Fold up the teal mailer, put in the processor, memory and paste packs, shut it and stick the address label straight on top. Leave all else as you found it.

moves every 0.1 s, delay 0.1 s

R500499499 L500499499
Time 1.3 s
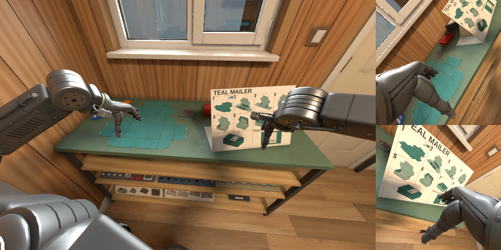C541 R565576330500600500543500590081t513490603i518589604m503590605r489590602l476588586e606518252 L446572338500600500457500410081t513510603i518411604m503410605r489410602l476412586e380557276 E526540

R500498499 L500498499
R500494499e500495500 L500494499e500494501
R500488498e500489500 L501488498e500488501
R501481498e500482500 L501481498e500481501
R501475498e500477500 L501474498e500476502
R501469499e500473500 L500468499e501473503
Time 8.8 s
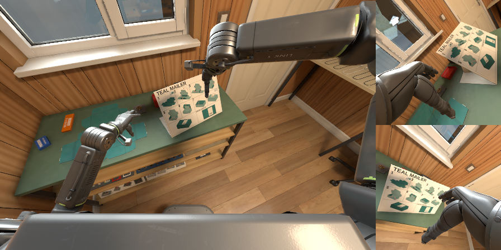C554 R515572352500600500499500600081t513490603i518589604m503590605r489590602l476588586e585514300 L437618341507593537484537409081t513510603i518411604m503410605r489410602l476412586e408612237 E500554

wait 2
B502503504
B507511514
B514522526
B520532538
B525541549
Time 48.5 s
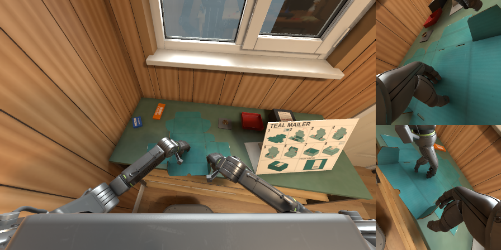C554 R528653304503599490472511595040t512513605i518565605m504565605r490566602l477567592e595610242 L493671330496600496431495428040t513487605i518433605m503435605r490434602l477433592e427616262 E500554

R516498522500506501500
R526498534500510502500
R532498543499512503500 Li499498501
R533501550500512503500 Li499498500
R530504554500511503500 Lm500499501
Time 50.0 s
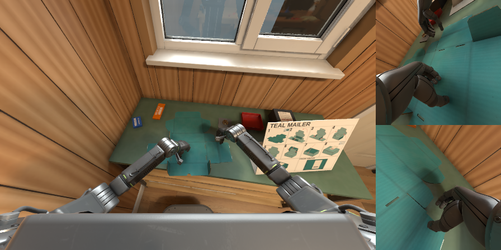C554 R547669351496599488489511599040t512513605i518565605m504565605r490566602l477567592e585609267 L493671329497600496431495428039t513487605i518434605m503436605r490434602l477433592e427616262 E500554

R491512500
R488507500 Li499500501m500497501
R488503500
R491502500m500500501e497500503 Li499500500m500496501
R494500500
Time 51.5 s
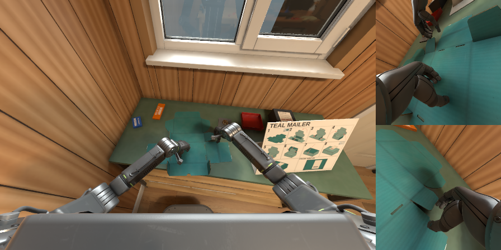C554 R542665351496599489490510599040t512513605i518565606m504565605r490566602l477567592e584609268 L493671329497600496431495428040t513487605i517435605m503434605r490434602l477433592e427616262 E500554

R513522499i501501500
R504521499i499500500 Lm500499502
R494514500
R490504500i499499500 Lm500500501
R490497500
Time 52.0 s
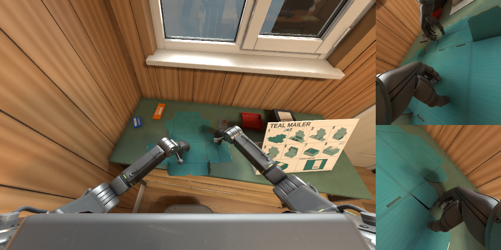C554 R544671351496599489489511599040t512513605i518565606m504565605r490566602l477567592e583610267 L493671329497600496431495428040t513487605i518435606m503434605r490434602l477433592e427616262 E500554

R491489500 Li500499500
R490485500
R488482500500498500500
R486482500500496499500
R483482499500493498500
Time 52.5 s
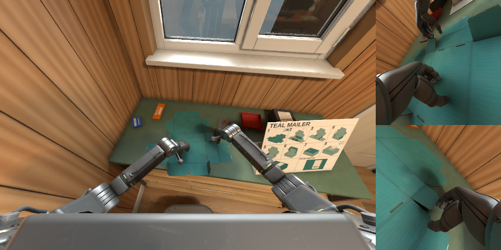C554 R541666351497599489489510599039t512513605i516564605m504565605r490566602l477567592e582610268 L493671330496600496431494427039t513487605i518436605m503435605r490434602l477433592e427616262 E500554

R479484499500491498500i502502500 Li500498501
R474486499500490498500
R470490500500489498500i503502500 Li500497501
R466495500500490498500
R463503499500491498500i503502500 Li500497501m500499502
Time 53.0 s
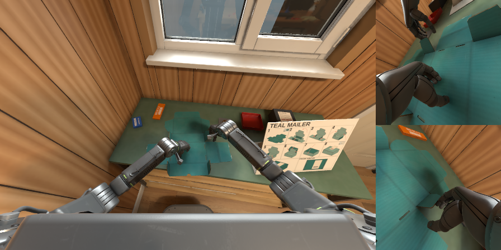C554 R534660351501600490479510597039t512513605i517564605m504565605r490566602l477567592e581609271 L493671330496600496431494428039t513487605i518436605m503435605r490434602l477433592e427616262 E500554

R464509500
R466512500i501501500
R470516500 Li500496501
R475519500
R482518500i500501501
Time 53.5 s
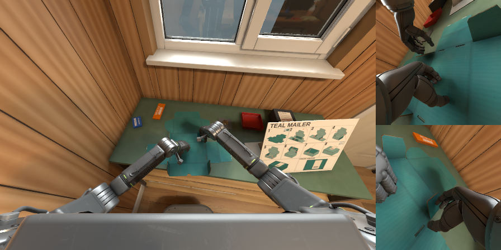C554 R520665351503599490473510596040t512513605i519565605m504565605r490566602l477567592e571611274 L493671329496600496431495428039t513487605i518436605m503435605r490434602l477433592e428616262 E500554

R488516499i499501501
R493511499i499500500
R497505500 Li500496501
R502493500i499500500
R507482500 Li500495500
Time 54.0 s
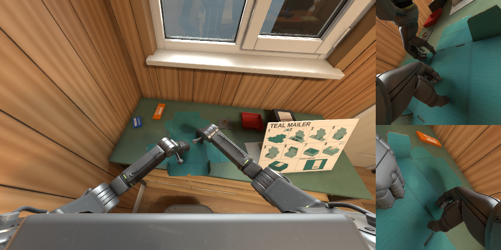C554 R517669351503599490473510596040t512513605i518566605m504565605r490566602l477567592e568612274 L493671329496600496431495428039t513487605i518436606m503435605r490434602l477433592e428616262 E500554

R513470500e519493502
R519465500 Lm500499501
R522464500i500499500
R522467500 Li500495501
R517477500
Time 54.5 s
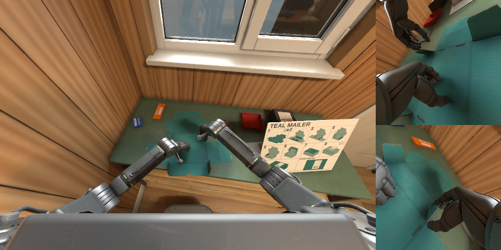C554 R524656351503600491473510596040t512513605i517565606m504565605r490566602l477567592e576609274 L493672329496600496431494428039t513487605i518436605m503435605r490434602l477433592e428616262 E500554

R510487500 Li500494501
hold
R501498501
hold
hold
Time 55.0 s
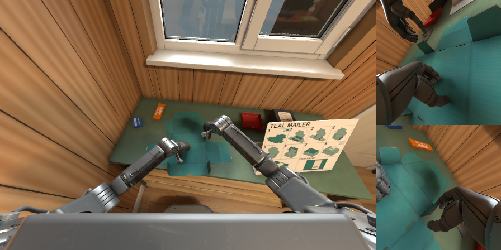C554 R527653351503599490473510596039t512513605i517565606m504565605r490566602l477567592e579608274 L493671329496600496431495428039t513487605i518435605m503435605r490434602l477433592e428616262 E500554

hold
hold
R499499502502492499500t500506500i500494500m500495500r500495500l500496500
R499499503503485498500 Li500493501m500499502
R499498505505479498500m500495500r500495500l500496500
R499498505505476498500t500505499i500496499m500498499r500497500l500497500
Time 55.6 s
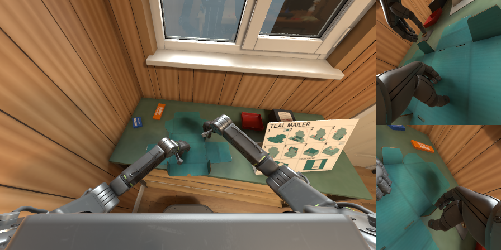C554 R526653351504600492467509594031t512517605i517560606m504562605r490562602l477564592e580608275 L493671329496600496431495428039t513487605i518435605m503434605r490434602l477433592e428616262 E500554

R499497506506475499500t501512497i500493498m500497499
R499497506505475499500t500501500i501500500m500499500
R499497506505475499500l500499500
R499497506505475499500
R499497506506475499500i500501500
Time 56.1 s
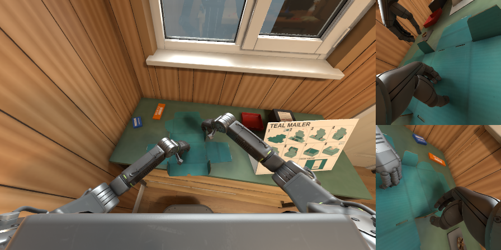C554 R526652354508600502435504576024t513522604i518558605m504559605r490559602l477561592e585603278 L493671329496600496431495428039t513487605i518435605m503434605r490434602l477433592e428616262 E500554

R500497506506475499500t500499500 Lm500500502
R500497506506475498500
R499498506506475498500 Li500492501
R499498506506475498500
R499498506505476499500
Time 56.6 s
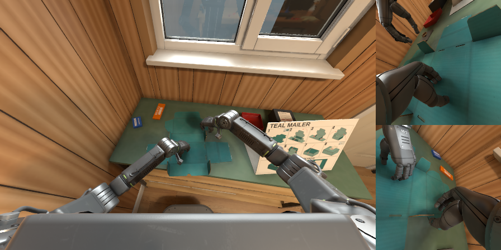C554 R526651356508599513413500549026t512520604i518558605m504559605r490559602l477561592e587599282 L493671329496600496431495428039t513487605i518436606m503435605r490434602l477433592e427616262 E500554

R500497506505475499500 Li500492500m500500501
R500497506505475499500
R500497506506475498500
R499498506506475498500 Li500492500
R499503506506476498500
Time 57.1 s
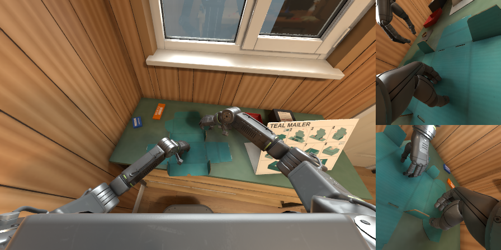C554 R526650359504598521402500521026t512520604i518558605m504559605r490559602l477561592e586596286 L493671329496600496431495428039t513487605i518436605m503435605r490434602l477433592e427616262 E500554

R499509505505478499500 Li500491501
R499520504503485499500
R500529502
R499534500
R500533500
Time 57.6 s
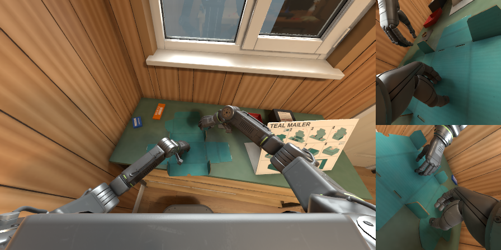C554 R525656361499596527400501495026t512520604i518558605m504559605r490559602l477561592e580597289 L493671329496600496431495428040t513487605i518435605m503434605r490434602l477433592e428616262 E500554

R500524499
hold
R500506500
hold
hold
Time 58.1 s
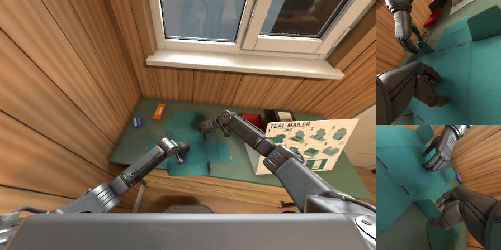C554 R525663361499596528400501494026t512520604i518558605m504559605r490559602l477561592e577598289 L493671329496600496431495428039t513487605i518435605m503434605r490434602l477433592e428616262 E500554

R500500500500499500500
hold
hold
Li500491501
Rt500503500i500498500m500497500r500497500l500498500
Rt500505500i500496500m500495500r500495500l500495500 Lm500501502
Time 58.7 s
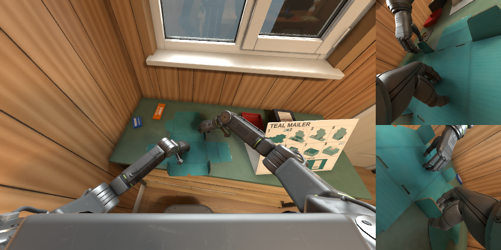C554 R525664361499596528400501493025t512520604i518558605m504559605r490559602l477561592e577598289 L493671329496600496431495428039t513487605i518435605m503434605r490434602l477433592e428616262 E500554

Rt500505500i500496500m500495500r500495500 Li500490500m500501501
Rt500504500i500495500m500495500r500495500l500495500
Rt500504500i500495500m500495500r500495500l500495500
Rt500504500i500495500m500495500r500495500l500494500
Rt500504500i500495500m500495500r500495500l500494500
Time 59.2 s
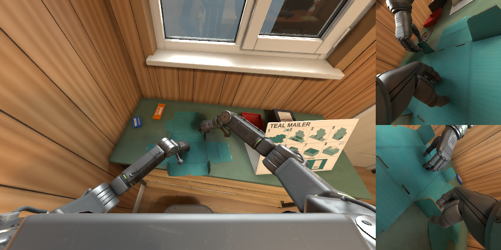C554 R525664361499596528400501493011t513527605i518551605m504551605r490551602l477553592e577598289 L493671329496600496431495428039t513487605i518435605m503434605r490434602l477433592e427616262 E500554

Rt500505500i500495500m500495500r500494500l500494500
Rt500505500i500495500m500495500r500494500l500494500
Rt500505500i500495500m500495500
Rt500502500i500497500m500499500r500496500l500496500
Rt501514494i499493497m500497498r500497500 L498506497m500502502
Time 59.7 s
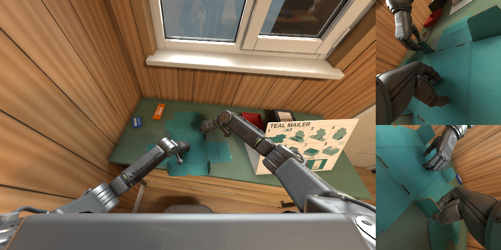C554 R525664361499596528400501493000t513532605i518545606m504544606r490543603l476544592e577598289 L493671329496600496431495428040t513487605i518435605m503434605r490434602l477433592e428616262 E500554

Rt503527486i498487493m500494496 L498502497
Rt505533480i498483490m501491494 L498498497
Rt505530482i500482490 L498495498m501502501
R500499498t504529483i500480490m500488494r500498500l501498500 L499495499i500505500
R501499495 L501497500i500508500m500502499
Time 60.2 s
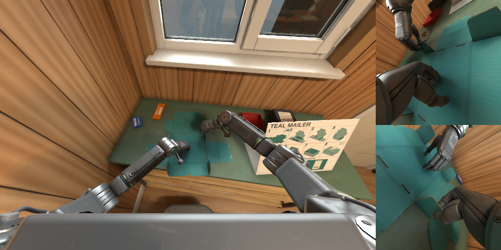C554 R525664360499596527400501493000t513536603i517546605m505545605r490540603l476542592e577598288 L493671328495600495431493428044t513487605i518426606m503434607r490434602l477433592e427616261 E500554

R502499492 Li500508500m499500499
R503499491 L501501500m499499499
R502500493 L501504500
L500508500
L500510499
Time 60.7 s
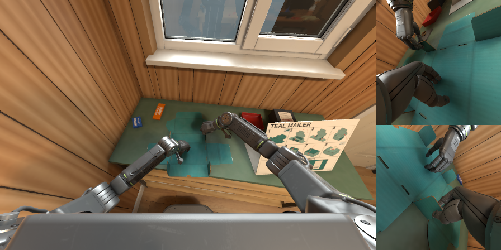C554 R526664358499596528400501493000t512536603i518545605m501545605r490538603l477540592e579599286 L493671328494600494431491428039t513487605i518435606m503435606r490434602l477433592e428616262 E500554

L499512499
hold
L498512498m500497501
Li500497501
Li500496501
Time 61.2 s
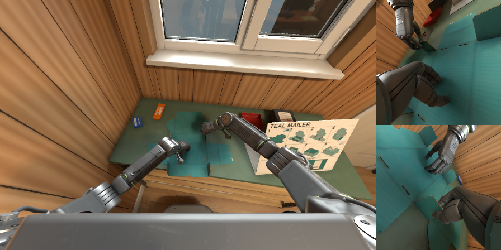C554 R526664358499596528400501493000t512536603i518545605m501545605r490538603l477540592e579599287 L494672330496600495431494428037t513487605i518438605m503438605r490434602l477433592e428616262 E500554

Rm503488493 Li500495501m501495501
Lm501494501
Li500494502
R500500499500501500500t502526485i498482491m497491495 Li500493502m500493502
R501500499500502500500t501522489i498485493m496492496
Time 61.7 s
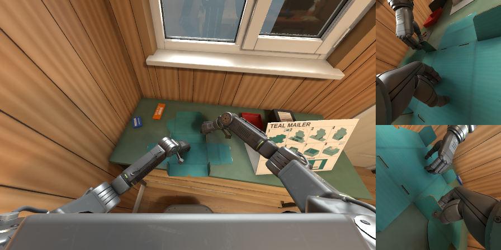C554 R526663359499596528400501494000t513535604i518545605m507545605r490538603l477540592e579599287 L494672330497600496431494428037t513487605i518438604m504436604r490434602l477433592e428616262 E500554

R502499499500504500500t501519491i498486494 Li500492502m500494502
R502497499501504500500t501517493i499487495 Li500492502m500494502
R502495498t502515494 Li500491502
R501493495t502515494i501488495m501492496 Li500490501m499494502
R500492492501500500500t501515494i498490495m501493496
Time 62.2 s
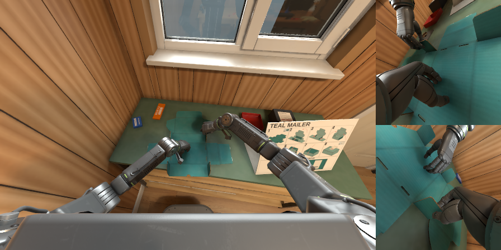C554 R527663358500596529400501498000t513534604i519544606m503544605r490538603l477540592e581599286 L494671330497600496431495428038t513487605i518438606m504435605r490434602l477433592e428616262 E500554

R500491488502500500500m501494497 Li500489501
R500491486t501515494i500491496
R500492484502500500500t501514494 Li500488501
R500493483503500500500m501495497
R499495486 Li500487500m499494501
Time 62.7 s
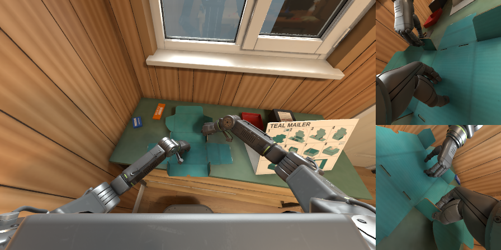C554 R527660354501595531400501498000t512533604i518544605m503544605r490538603l477540592e586599282 L494671330497600496431495428038t513487605i517438605m504435605r490434602l477433592e428616262 E500554

Ri499492497m501495498
Li501486500
Lm499494502
Li501486501
Rt503514495 L498511498i501485501
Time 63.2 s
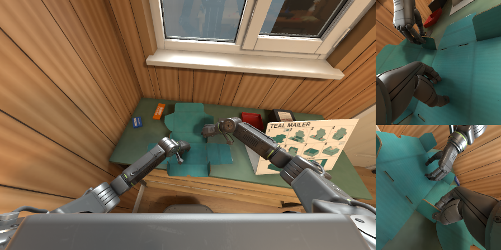C554 R527659351500594533400501498000t511533604i518544605m504544605r490538603l477540592e589599280 L494672330496600496431494428039t513487605i517437605m504434604r490434602l477433592e428616262 E500554

R500500497
R500500490501500500500e509498495
R500500482504500500500 Li501484501m499495503
R500501477505500500500
R500503474506500500500t505515495m500496498
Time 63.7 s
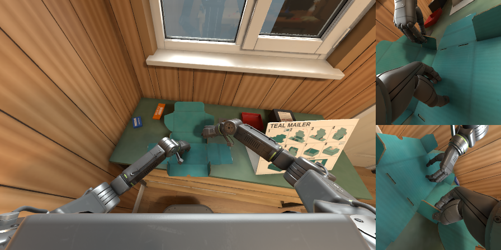C554 R527658348500593537400501498000t511533604i518544605m504544605r489538602l477540592e592599277 L494671330496600496431494428039t513487605i517437605m504434605r490434602l477433592e428616262 E500554

R500507474505499500500 Li501483501
R500511474505499500500 Li501483500
R500515476504500500500
R501518479503500499500t501516493i499493497
R502521482502500499500 Li501484499m499497502
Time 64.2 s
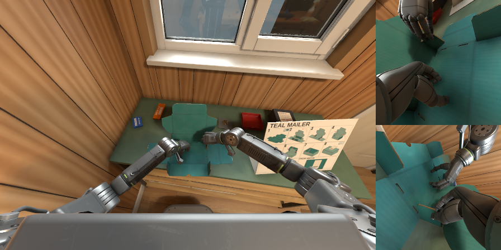C554 R526658340500588547400501498000t514531605i518543605m504543605r490537600l477540592e597600270 L494671330496600496431495428041t513487605i517434606m503432606r490434602l477433592e429616263 E500554

R503522486t501517493 Lm499498502
R503522490499501500500m500498499 Lm499499502
R503520495 Li501492500
R503512505496501500500 Li501497500m500499502
R502502513494500500500r498508505 Li501499500m500499502
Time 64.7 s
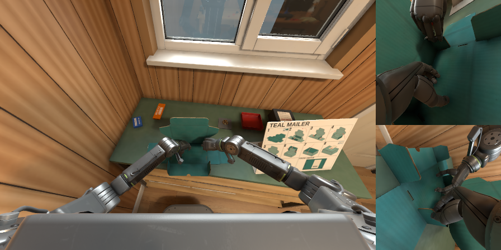C554 R526662336500587549400501498000t514532605i518543605m504543605r491531597l477540592e598602267 L494671331496600497431495428045t513487605i518425606m502433606r490434602l477433592e428616264 E500554

R502497522492500500500 Li501501500
R501492530491500500500r498507504 Li500503500
R501493534490500500500t500513495i499491496m500495498 Li500504500m501499502
R501495534490500500500 Li500505500m501498501
R500498526t501512496i498490496m500493497r499505502 Li500506500
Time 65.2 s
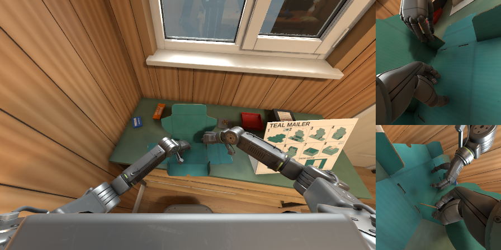C554 R526658343500592540400501498000t514535604i519545605m503545605r491533599l477540592e596600272 L494671330497600497431495427043t513487605i518427605m503436605r490434602l477433592e428616263 E500554

Rr500502501 Li499507500
Rm501494497r500499499 Li499509500
Li499510500m500495502
Rr499503502 Li499511500
Li498512500
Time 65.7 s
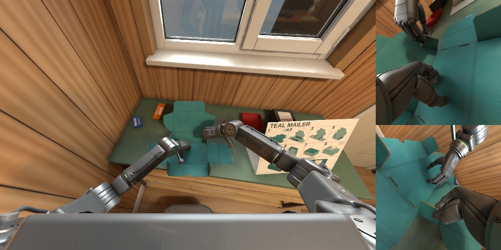C554 R526658347500593536400501498000t513534604i517544605m504545606r490536601l477540592e592599277 L494671330497600496431495428042t513487605i519428605m503437605r490434602l477433592e428616262 E500554

Rt502510497i500493498m500495498r500502501 Li498514500m500494502
R500503501t501503499i500498499m500498499r500499499 Li498515500m500493502
R500503502499500499500t500499500i500501500m500501500r500498498 Li498516500
R500503503t500499500r500500499l500502500 Li499517499m500493501
R499500503t500499500i500502500m500502500l500503500 Li499517498
R499489501499500500500t500498500i500503500m500503500r500503500l500504500 Li499518498m500494501
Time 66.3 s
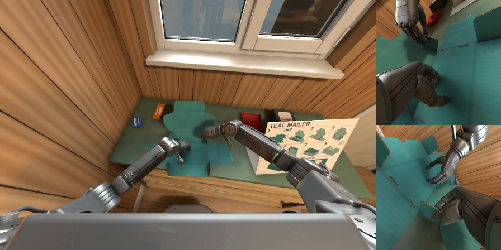C554 R527658348500593536400501498002t513532605i517546606m504546606r490536600l477541592e592599278 L494671330497600496431495428042t513487605i518430606m503435606r490434602l477433592e428616262 E500554

R499477498t500495500i500506500m500507500r499507501l500506500 Li499518498
R500467495499501500500t500489500i500511500m500511500r498521502l499516500 Li499519497
R503464493499503500500t500485500i500515500m500514500r499520502l499519500
R510469490496509500500t500483500i501517500m500515500r500518501l500520500 Li499520497
R519476487493515501500m499511500r501514500l501512500 Li500507499
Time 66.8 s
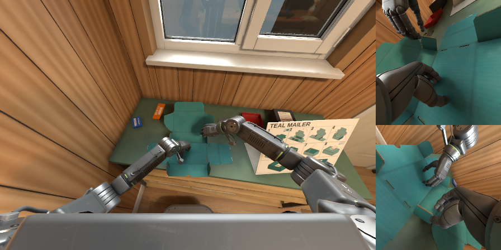C554 R527650347500594535400501499024t513521605i517558605m504558606r488555602l476557592e595596277 L494672330497600496431495428037t513487605i517442604m504433604r490434602l477433592e428616262 E500554

R525483486491519501500r501510500l501508499 Li501491502m500498503
R529487485490522501500 Li501486503
R530489485489523501500m500501499 Li501488502m499500504
R531490484489523502500 Li500488501
R531491485489523502500 Li500487501m499501504
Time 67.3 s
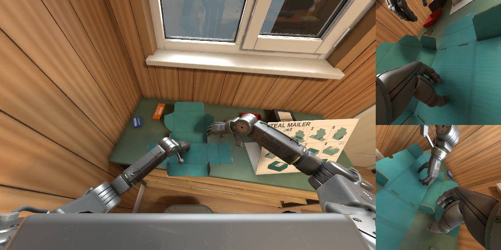C554 R537642341507597523403501523047t512510605i518569605m503569606r489569602l477571592e604592272 L494672330496600496431494428037t513487605i517444604m504431604r490434602l477433592e428616262 E500554

R531491485490523501500 Li500488501m499502504
R531491485490523501500 Li500490501
R530492485490523501500 Lm499502503
R529495485490524501500 Li501494500
R528498486490524502500 Lm499502503
